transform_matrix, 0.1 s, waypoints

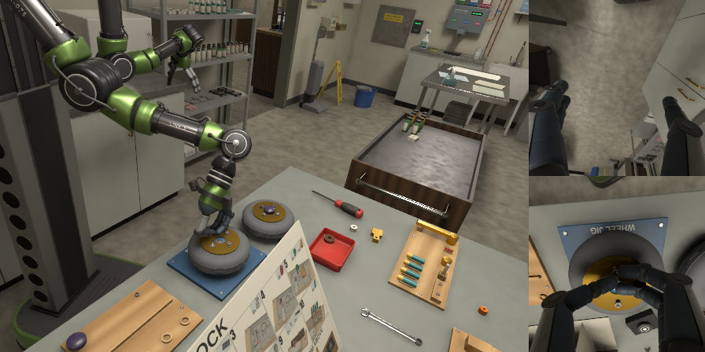R 604 -205 76, 2 1 -100, 33 94 2, 0, tips 0 -8 128, 12 10 131, -12 5 129. L 166 550 193, 4 13 -99, -98 17 -1, 126, tips 0 75 145, 12 -74 147, -12 -74 147. Base. Camera 817 -837 648, -14 85 -50, 97 23 12
right matrix: -0.943 0.331 0.017 0.604 0.331 0.943 0.010 -0.205 -0.012 0.015 -1.000 0.076; gripper: 0.000; thumb: 0.000 -0.008 0.128; index: 0.012 0.010 0.131; middle: -0.012 0.005 0.129
left matrix: -0.169 -0.985 0.036 0.166 -0.976 0.172 0.133 0.550 -0.137 -0.013 -0.990 0.193; gripper: 0.126; thumb: 0.000 0.075 0.145; index: 0.012 -0.074 0.147; middle: -0.012 -0.074 0.147
base: 0.000 0.000 0.000

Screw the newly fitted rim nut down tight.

right matrix: -0.737 0.676 0.016 0.602 0.676 0.737 0.002 -0.207 -0.011 0.013 -1.000 0.076; thumb: 0.000 -0.004 0.126; index: 0.012 0.004 0.128; middle: -0.012 0.004 0.128
left matrix: -0.176 -0.984 0.036 0.167 -0.974 0.180 0.137 0.550 -0.141 -0.011 -0.990 0.194
